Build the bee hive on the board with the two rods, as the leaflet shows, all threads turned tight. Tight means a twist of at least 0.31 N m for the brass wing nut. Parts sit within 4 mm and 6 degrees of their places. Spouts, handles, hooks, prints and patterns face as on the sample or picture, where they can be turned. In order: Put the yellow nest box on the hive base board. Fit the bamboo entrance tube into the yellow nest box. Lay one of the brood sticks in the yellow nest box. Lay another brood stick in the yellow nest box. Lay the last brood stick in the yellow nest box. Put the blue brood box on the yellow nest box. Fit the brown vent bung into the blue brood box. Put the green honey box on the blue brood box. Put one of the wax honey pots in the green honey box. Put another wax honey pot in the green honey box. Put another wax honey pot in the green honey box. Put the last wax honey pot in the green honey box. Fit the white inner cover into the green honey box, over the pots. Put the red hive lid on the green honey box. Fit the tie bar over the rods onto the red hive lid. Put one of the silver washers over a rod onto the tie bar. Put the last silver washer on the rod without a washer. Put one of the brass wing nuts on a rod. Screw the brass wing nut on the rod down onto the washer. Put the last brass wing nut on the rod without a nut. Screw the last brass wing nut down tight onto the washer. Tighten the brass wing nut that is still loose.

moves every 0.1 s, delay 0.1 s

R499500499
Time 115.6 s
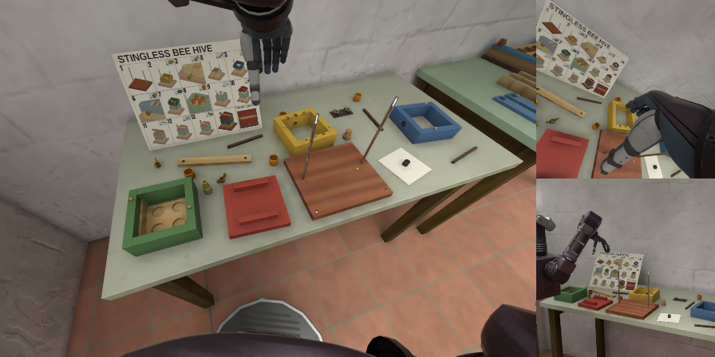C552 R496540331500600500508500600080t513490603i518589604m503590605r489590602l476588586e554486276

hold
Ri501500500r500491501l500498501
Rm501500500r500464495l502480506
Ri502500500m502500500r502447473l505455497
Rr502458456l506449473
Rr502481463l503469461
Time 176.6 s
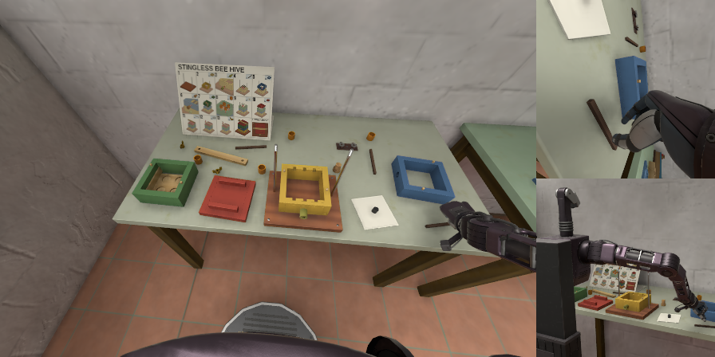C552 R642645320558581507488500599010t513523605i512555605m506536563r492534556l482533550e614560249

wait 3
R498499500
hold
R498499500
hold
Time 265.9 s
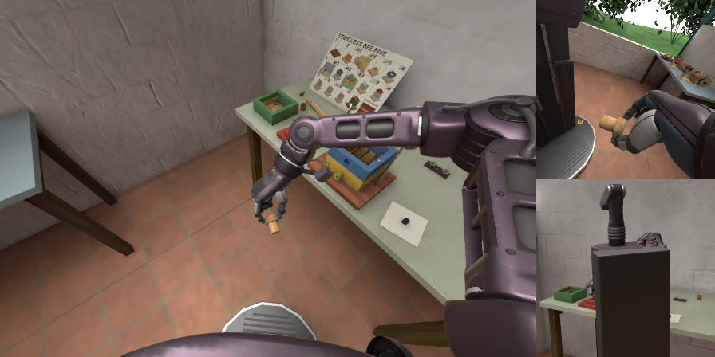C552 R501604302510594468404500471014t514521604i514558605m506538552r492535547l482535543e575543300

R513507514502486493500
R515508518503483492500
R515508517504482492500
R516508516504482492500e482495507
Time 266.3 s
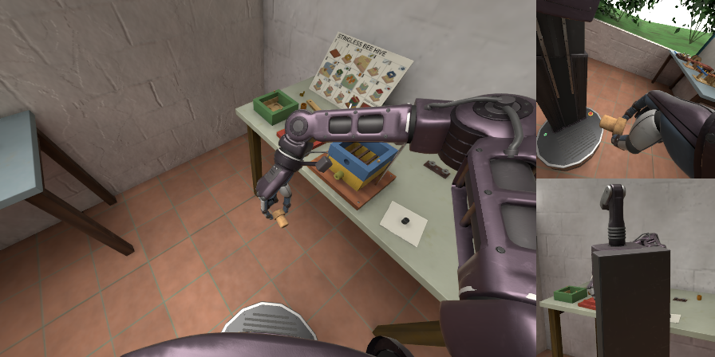C552 R506606307521594472411507456014t514521604i514558605m506538552r492535547l482535543e571543302

R517509516505482492500e479487507
R516508517505483493500e478483506
R516508517506482493500e480487505
R516508516506482493500e484490503
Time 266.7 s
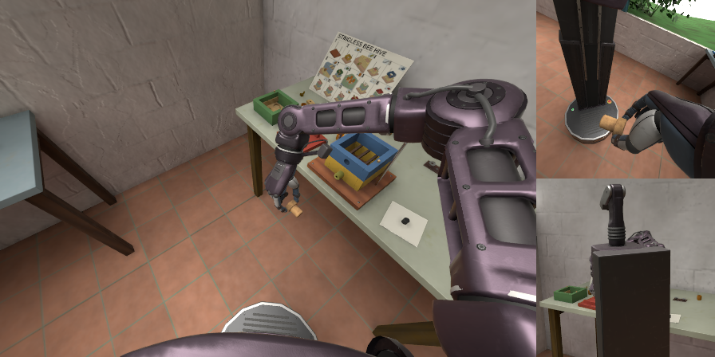C552 R514610315536592486426519435014t514521604i514558605m506538552r492535547l482535543e563539305

R517508516506483493500e484491503
R518508517507483494500e487491502
R517508516507482494500
R517508516508482495500
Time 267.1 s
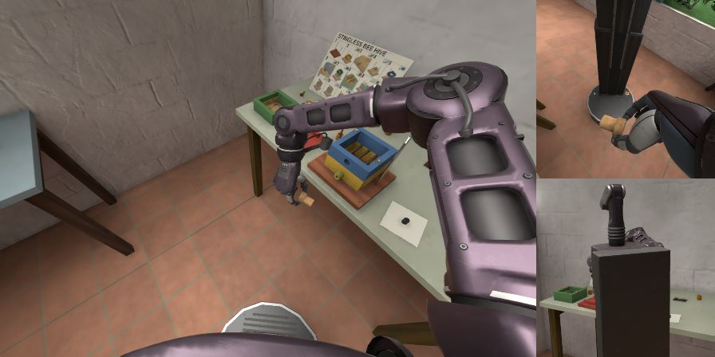C552 R523614324547588507450533420014t514521604i514558605m506538552r492535547l482535543e556536306

R517508516508483495500
R518508516508483496500
R518508515508482496500
R518508515508482497500
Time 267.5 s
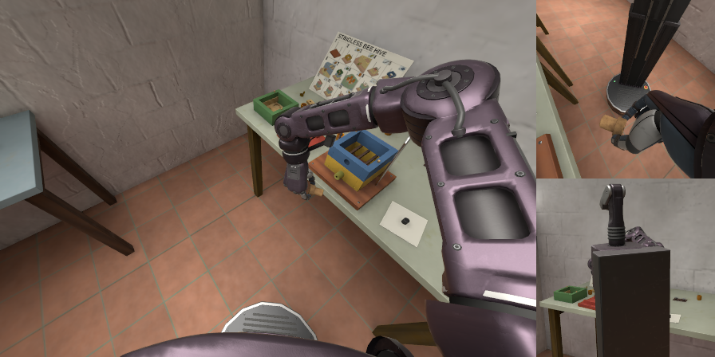C552 R529617331548584526470543415014t514521604i514558605m506538552r492535547l482535543e556536306

R518508516508482497500
R518509516508483497500
R518509515509483498500
R519509516509483499500t503520493r500501500
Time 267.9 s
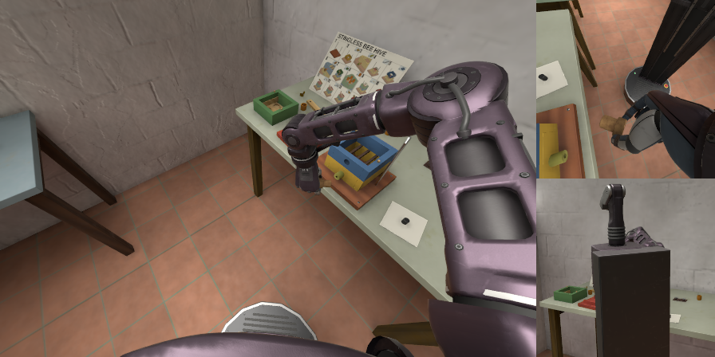C552 R538621339541577549497555416014t514521604i514558605m506538552r492535547l482535543e560536305

R519508516509482499500e516505496
R519508516509482499500e523512494
R519508516509482500500e529516491
R520508517509483501500e531521489
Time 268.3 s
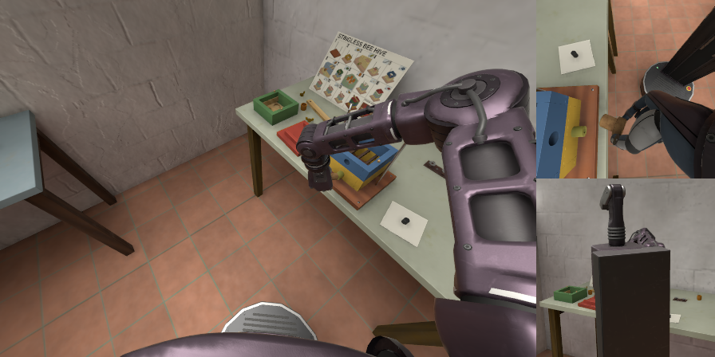C552 R546624347526569567518565426014t515521604i514558605m506538552r492536547l482535543e569540303

R519508516509483501500e532521486
R520508516508483501500e529520486
R519507516508484501500e525516486
R517505514506488501500
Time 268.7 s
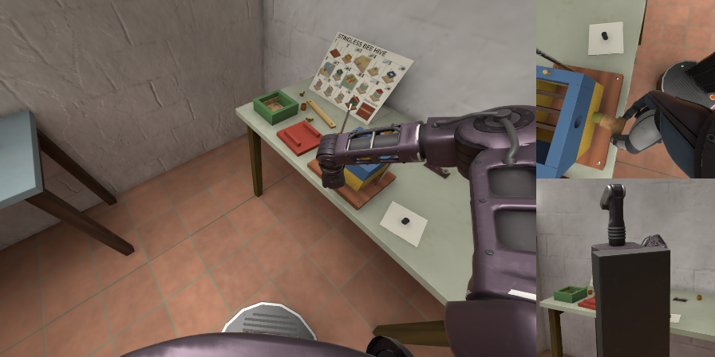C552 R554628355507561579533573440014t516521604i514558605m506538552r492536547l482535543e581549297

R514504511504492501500
R508501507
R503500502501499500500
R500499500t500519494
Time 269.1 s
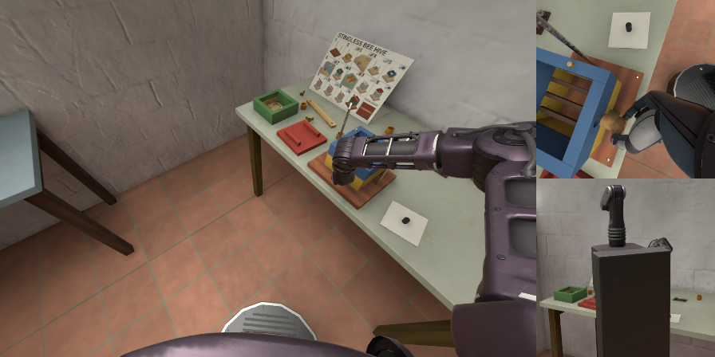C552 R559629359498557582538576448014t516521604i514558605m506538552r492536547l482535543e583549295

hold
hold
R499499501500499500500
R499499503500498500500
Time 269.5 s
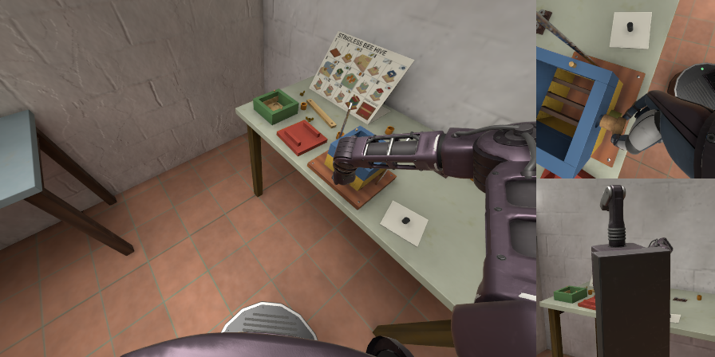C552 R559629360498557582538576448014t515521604i514558605m506538552r492536547l482535543e584549295

R499499503500498500500
R500499502
hold
R501500500
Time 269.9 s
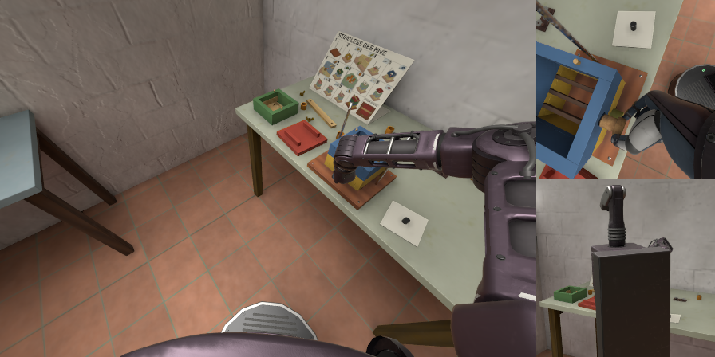C552 R559629361496557582539576449014t515521604i514558605m506538552r492536547l482535543e584549295

hold
R500500500
R501499501
R502499502
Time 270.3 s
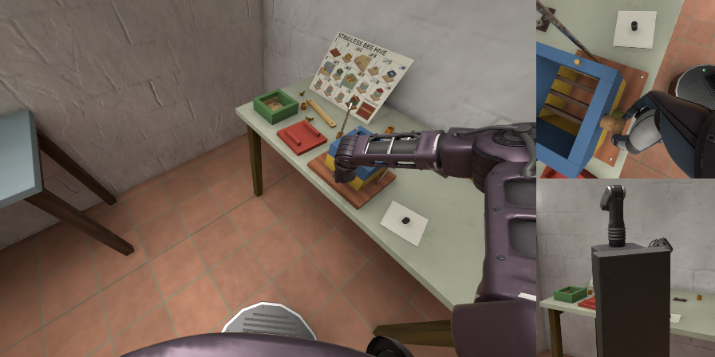C552 R560629361496557582539576449014t514521604i514558605m506538552r492536547l482535543e584549295

R503499502
R502499502
R501499501
hold
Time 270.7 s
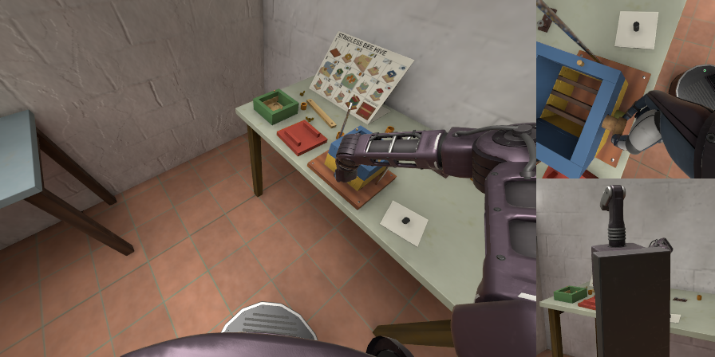C552 R561629362496557582539576449014t514521604i514558605m506538552r492536547l482535543e584549295

hold
R501500501
R503500502
R504500503
R504500503
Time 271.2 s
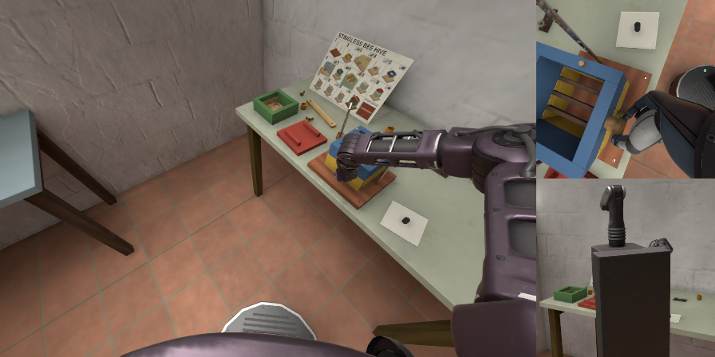C552 R562629363496557582539576449014t514522604i514558605m506538552r492536547l482535543e584549295

R504500503
R504500503
R504500503
R504500503
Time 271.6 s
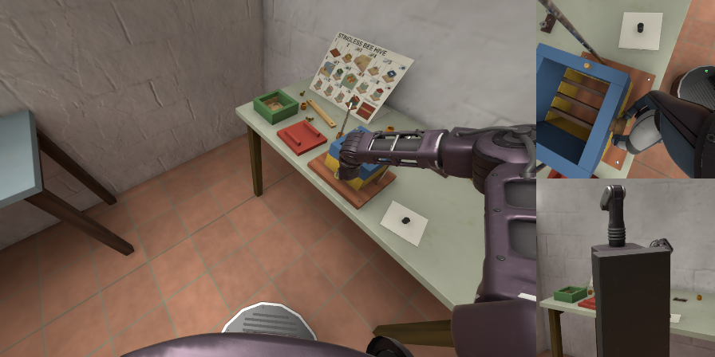C552 R564629365496557582539576449014t514521604i514558605m506538552r492536547l482535543e584550295

R504501504
R504501503
R503501502
hold
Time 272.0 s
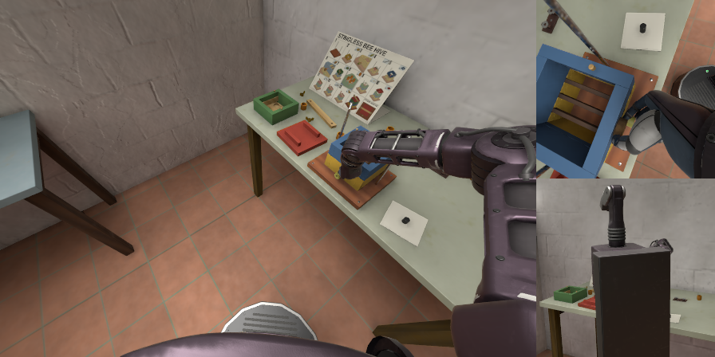C552 R566629366496557582539577449014t513521604i513558605m506538552r492536547l482535543e585550295

hold
R499500500
R497499498
R497499498
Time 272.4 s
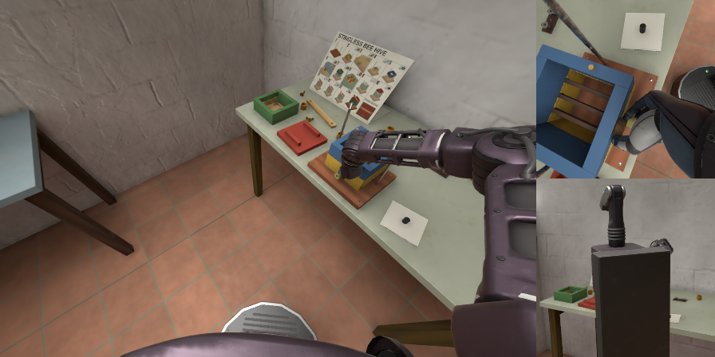C552 R565629365496557582539577449014t514521604i514557605m506538552r492536547l482535543e584550295

R497499498
hold
hold
hold
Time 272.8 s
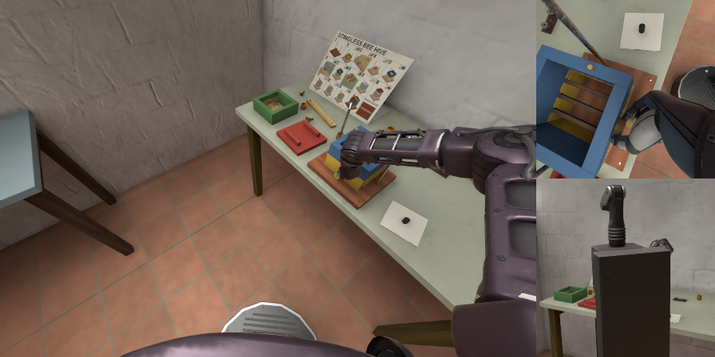C552 R564629365496557582539576449014t514521604i514558605m506538552r492536547l482535543e584550295

hold
hold
R498499499
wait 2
Rt500515496i501485496
Rt500505499i500495499
Rt500499500i500501500
Rt500497500i500503500
Rt500495500i501505500
R499499499t499493500i500507500m500499504r500498502l500500501
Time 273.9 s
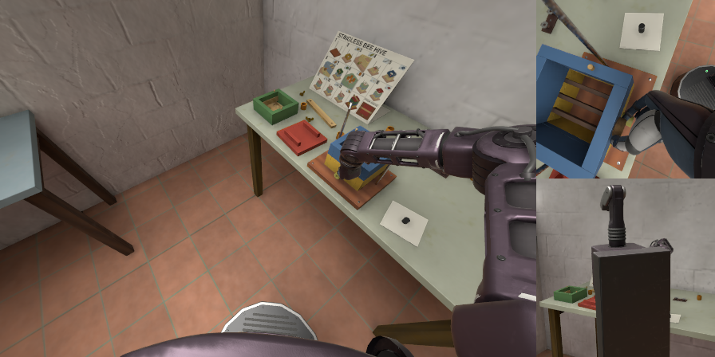C552 R564629365496557582539576449018t514519604i514560605m506538552r492536547l482535543e584550295

Rt499495500i500504500m500498506r500497503l500499504
Ri499502500m500499507r500500504
R499498498t499499500m500500505r500500503l500499502
R499493491t499500500i499500500m500501504r500500502l500500501
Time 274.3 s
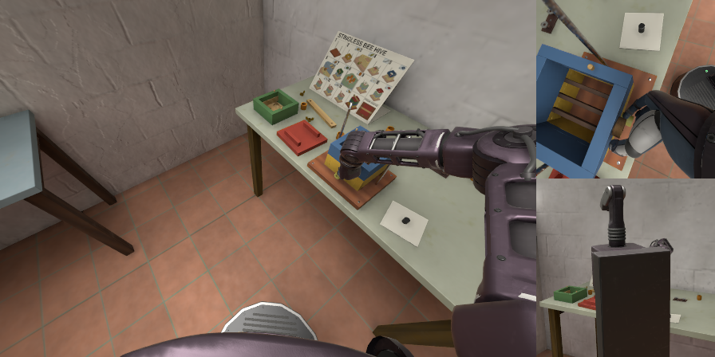C552 R564628365496557582539576449025t514513604i513565605m506536559r492535551l481534547e584550295

R500488482r500500502l500500501e516494489
R501483475r500500502e522496483
R500482474r500499503l501499503
R499488483r500499503
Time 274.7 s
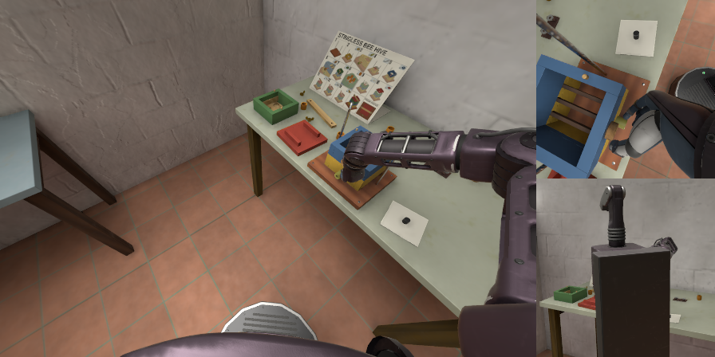C552 R565623357496557582539576449025t513513604i513565605m506537562r492534553l481533548e592547289

R499495494l501500501
R499499500l500500501
hold
hold
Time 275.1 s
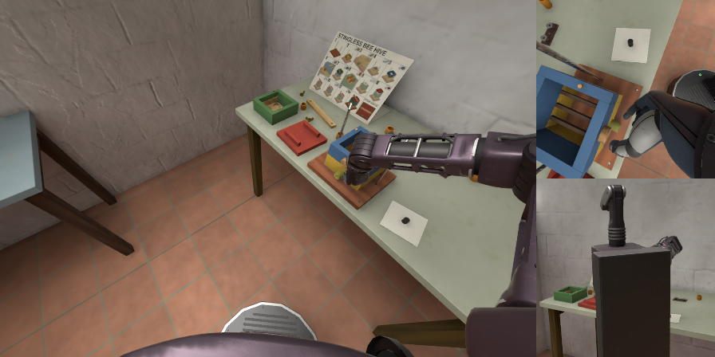C552 R565621354496557582539576449025t513513604i513565605m506537562r492533556l482533550e593547288

hold
hold
R500500499
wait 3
Rt500499500i500501500m500500501
Rt500494501i501507501m499500510
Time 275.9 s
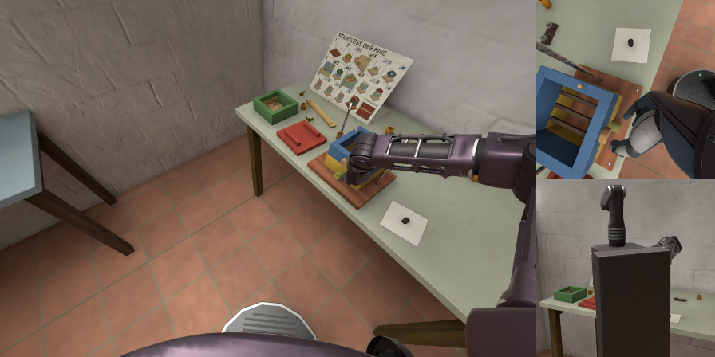C552 R565622354496557582539576449025t513513604i513566605m506537562r492533556l482533550e593547288

Rt500486501i504516501m498511529
Rt500481500i505517500m499537540
Rt500483498i505516498m500549531
Ri504508498m501535513
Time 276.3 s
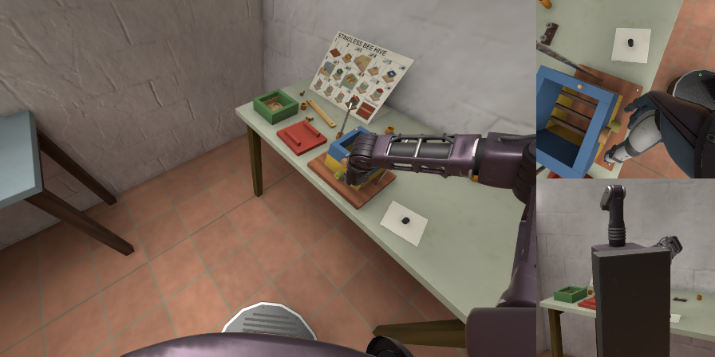C552 R565622354496557582539576449061t513497605i517583606m504558600r492533556l482533550e593547288

Rm501522501
Ri501502499m501509499
hold
hold
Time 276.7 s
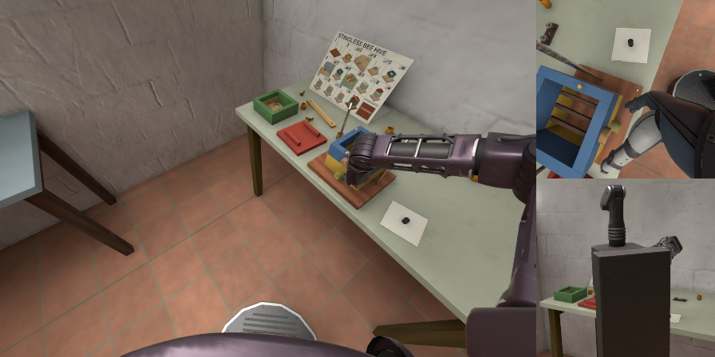C552 R565622354496557582539576449080t513490603i520587605m505589605r492533556l482533550e593547288

R487484491t500513501i500493500m500492500
R475470482t500516501i500490500m500488500
R470463477t500514501m500488500e500478499
R472466479t500512500i501491499m500488500e497478501
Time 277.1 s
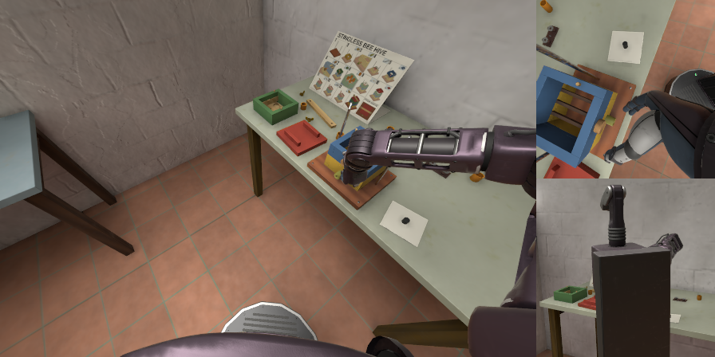C552 R559614350496557582539576449063t513503605i519577606m505580605r492533556l482533550e593544287

R482478487t500512500i501489500m500488500
R492492494t500506500i500488500m500488500
Rt500504500i500495500m500495500
Rt500503500i500496500m500495500
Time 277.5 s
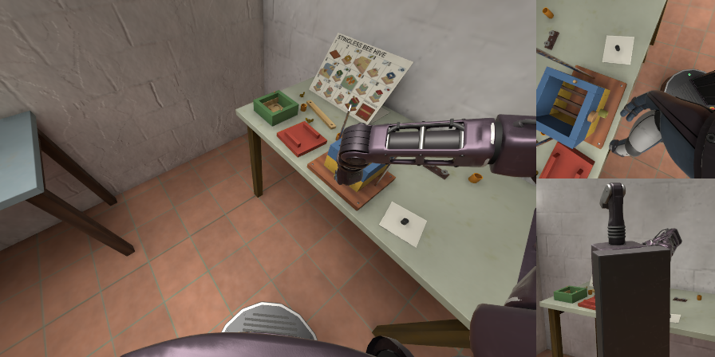C552 R553608345496557582539576449039t513514605i520565605m505566605r492533556l482533550e592539288

Rt500505499m500498499r500500499l500500499
Rt500502500m500498500r500501500
Rt500507499i499496499m500496499r500500499 B502502499
Rt500499500i500499500m500499500r500500501 B505505496
B508510491
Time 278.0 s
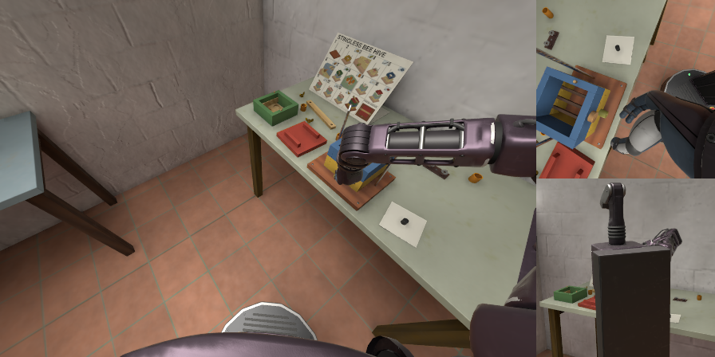C552 R553608345496557582539577449029t513519604i520561605m505561605r492534555l482533550e591539288

Rl500500501 B512515487
Ri500501500 B516521484
Rr500500499 B520525481
B524529477
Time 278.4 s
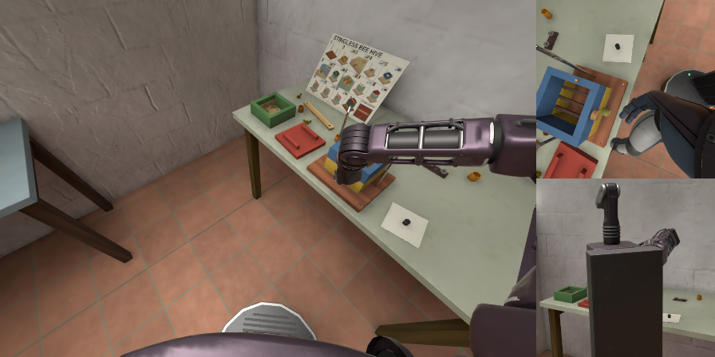C552 R552608346496557582539577449032t513517604i520562605m505562605r492534556l482533550e591539289

B527532474
B530536470
B533540468
B537544464
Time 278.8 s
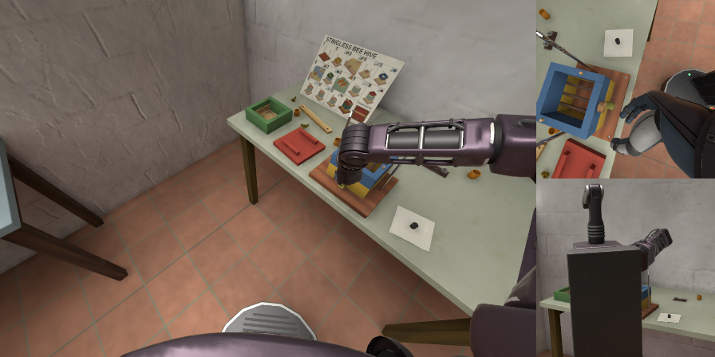C552 R553608345496557582539576449033t513516604i520562605m505562605r492534555l482533550e592539288

B539546462
B542549460
B543551459
B545553457
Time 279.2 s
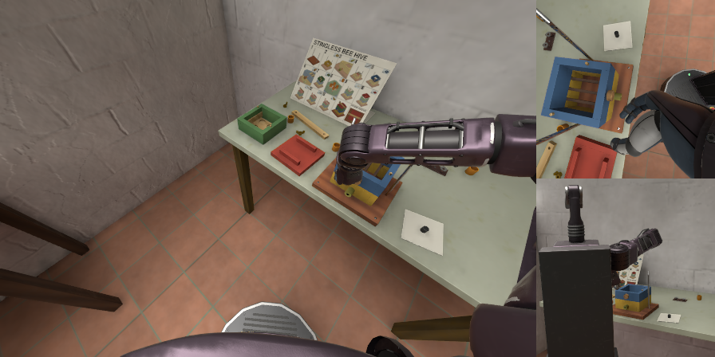C552 R553608345496557582539576449033t513516604i520562605m505562605r492534555l482533550e592539288

B547555455
B548556454
B549556453
B550558452
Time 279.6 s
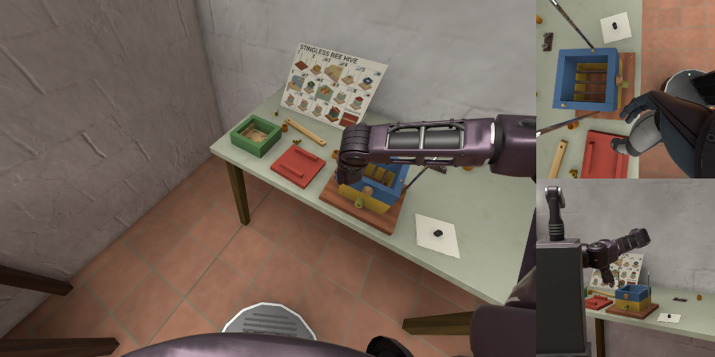C552 R553608345496557582539576449033t513516604i520562605m505562605r492534555l482533550e592539288

B550558452
B549558453
B549557453
B548555454
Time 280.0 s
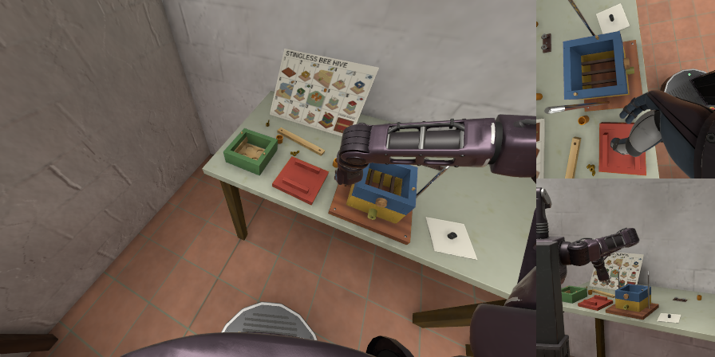C552 R553608345496557582539576449033t513516604i520562605m505562605r492534555l482533550e591539289

B547554456
B544552457
B543551459
B541549460
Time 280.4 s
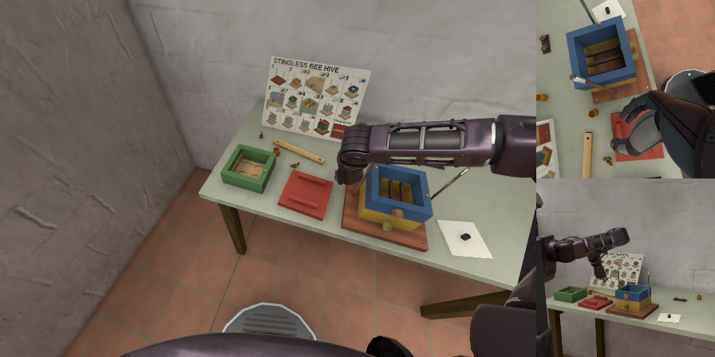C552 R553608345496557582539576449033t513516604i520562605m505562605r492534555l482533550e592539287

B538545463
B536542465
B533539469
B529535472
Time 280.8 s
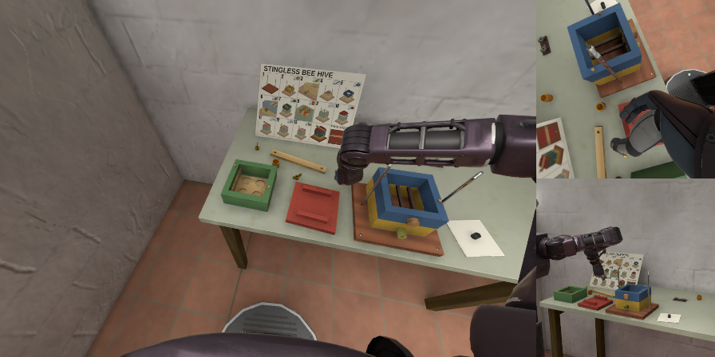C552 R553608345496557582539576449033t513516604i520562605m505562605r492534555l482533550e593539288

B526532474
B523528477
B519523481
B515518485
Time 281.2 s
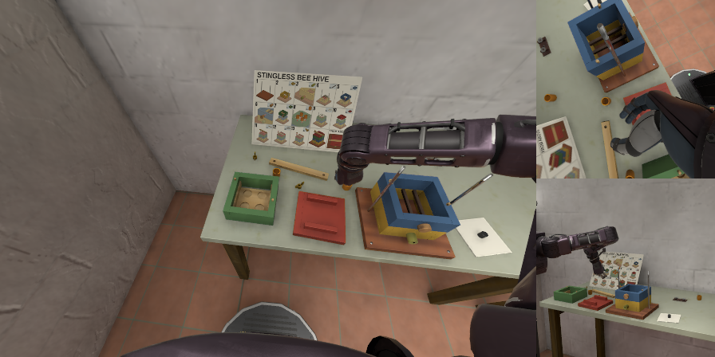C552 R553608345496557582539576449033t513516604i520562605m505562605r492534555l482533550e592539288

B511514489
B507510493
B504505496
hold
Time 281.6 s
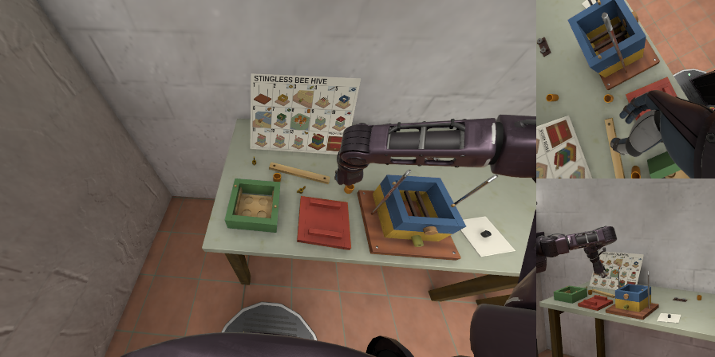C553 R553608345496557582539576449033t513516604i520562605m505562605r492534555l482533550e592539287

hold
hold
hold
hold
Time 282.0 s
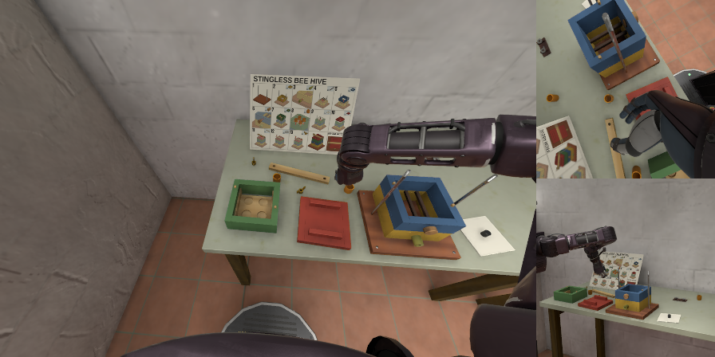C552 R553608345496557582539577449033t513516604i520562605m505562605r492534555l482533550e592539288

hold
hold
R502500502502507503500
R504501505503514506500
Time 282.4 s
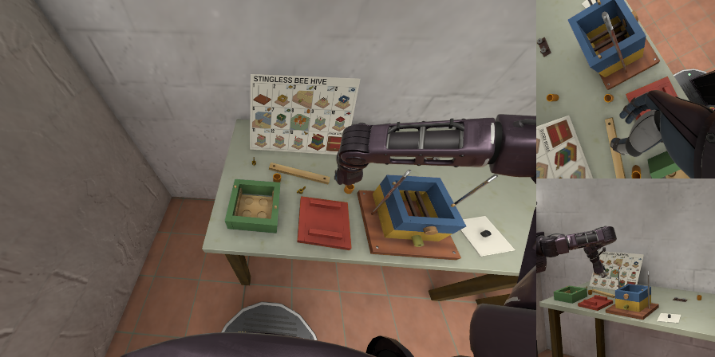C552 R553608345497557582539577449033t513516604i520562605m505562605r492534555l482533550e592539288

R504502506504518508500
R501502505504518507500
R498501505504518507500
R495501504504518507500
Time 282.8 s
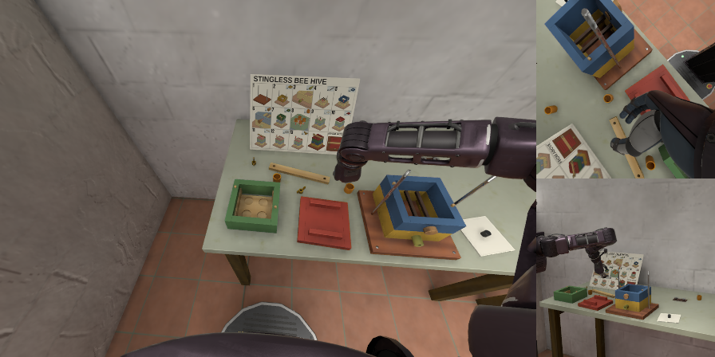C552 R555609348510553584519582446033t513516604i520562605m505562605r492534555l482533550e592541288

R494501503504518507500
R492502503504518507500
R492502503504518507500e493501506
R492501503504518507500e491494507
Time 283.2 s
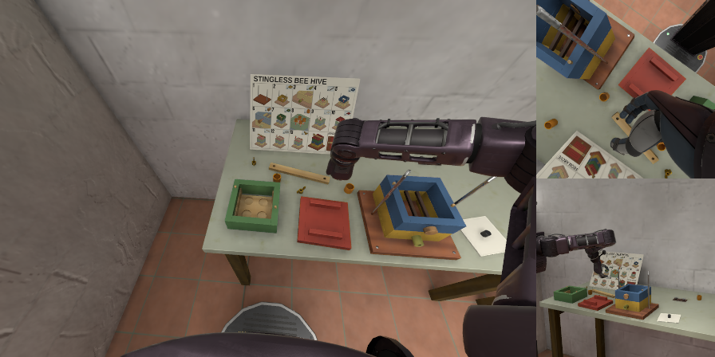C552 R554610350527550582496586449033t513516604i520562605m505562605r492534555l482533550e589544291

R491501502503517508500e489495508
R491502502503517508500
R491503502504518507500
R490502501504518507500
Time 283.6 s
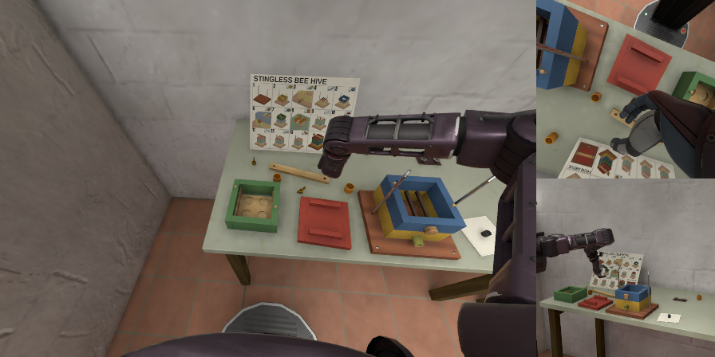C552 R551610351542550576474586457033t513516604i520562605m505562605r492534555l482533550e585543294

R489502501504518507500
R490502501504518507500e491500506
R489502501503517507500e489496507
R488502501504517508500e490496506
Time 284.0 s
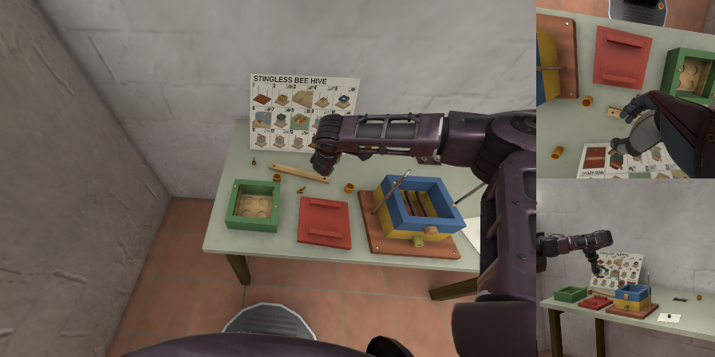C552 R548612351556551565456585471033t513516604i520562605m505562605r492534555l482533550e582545296

R488503501504518508500e492504505
R488502501503518508500e492506505
R488502501503517507500
R487502500504517507500
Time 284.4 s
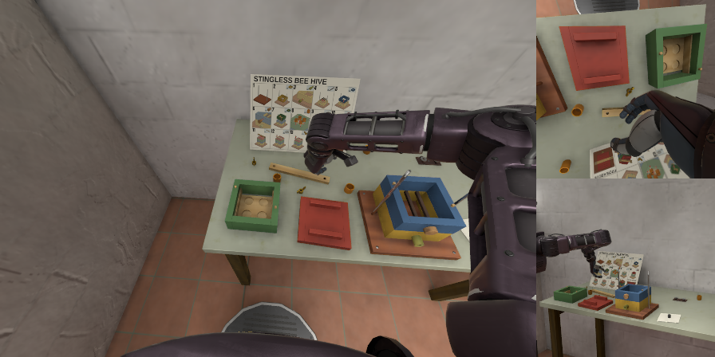C552 R543613352565555552441580489033t513516604i520562605m505562605r492534555l482533550e578545299

R486503500504518508500e490498505
R486503500503518508500e488496506
R486502501503518507500e491500504
R485502500503517508500e492505504
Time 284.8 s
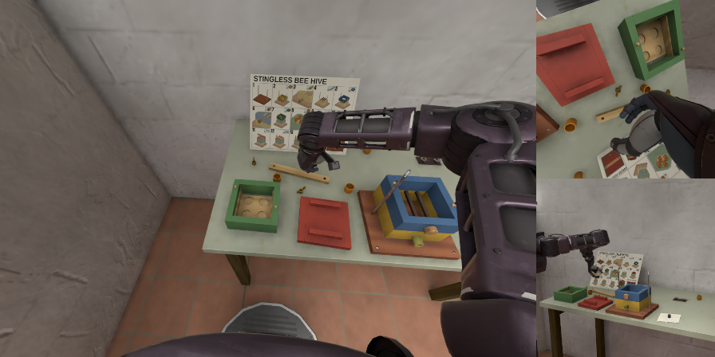C552 R538615352571561535432572511033t513516604i520562605m505562605r492534555l482533550e572546302

R484502500503517508500
R484502501503518508500
R484503500503518508500
R484502500504518508500
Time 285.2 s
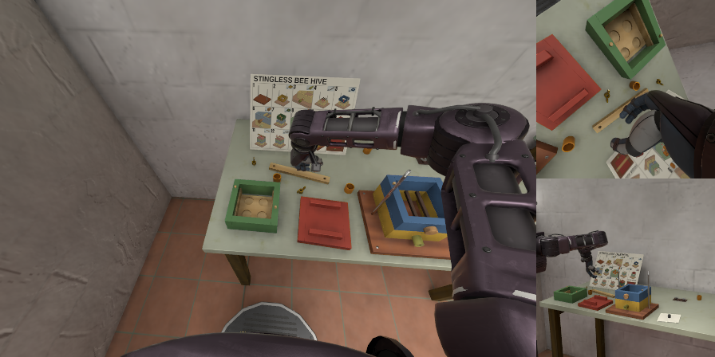C552 R532616352571567522429564530033t513516604i520562605m505562605r492534555l482533550e570548303

R484502500503517507500e490501504
R483501501503517508500e487496506
R482501501503517508500e488496505
R482502500503518508500
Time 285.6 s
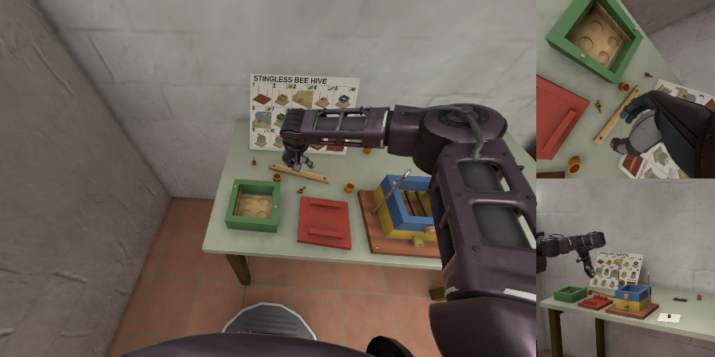C552 R526617352566575507433555550033t513516604i520562605m505562605r492534555l482533550e565548304

R482502500503518508500
R482501501503518508500
R482501501503518508500
R481502501503517509500
